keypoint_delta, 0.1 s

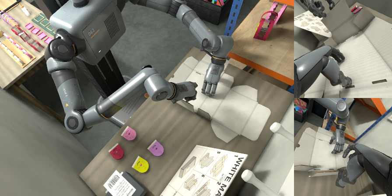R 59 728 385, 6 100 3, 93 -6 37, 29, tips 18 15 108, 27 78 109, 6 44 74, -13 40 67. L 190 851 507, 1 100 -1, 38 1 93, 66, tips 17 -5 123, 27 -88 124, 6 -88 125, -16 -88 121. Base. Camera 869, -13 87 47, 99 15 0

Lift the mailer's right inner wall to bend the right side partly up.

R519497522496501499504500502t500499500i500500500m500500500r500500500 L500510500492500487504501515t502494500i500500500m500498500r500500500 B500500500
